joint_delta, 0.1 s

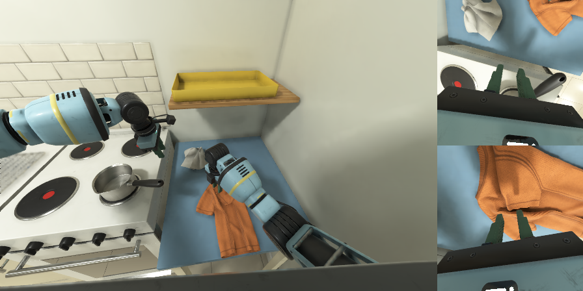R joints 50 -7 -36 67 19 -105 88, 490 -17 869, -1 0 -100, -78 -62 0, 26. L joints 107 40 -101 93 90 -73 -33, 534 199 1064, 21 -9 -97, -98 -8 -20, 28. Torso joints 514. Base. Head -3 40. Camera 101 -4 1448, 76 -4 -64, -5 -100 0

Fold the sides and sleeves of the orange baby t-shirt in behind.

R497493481502505503466499 L502502501500502496497500 B500500500
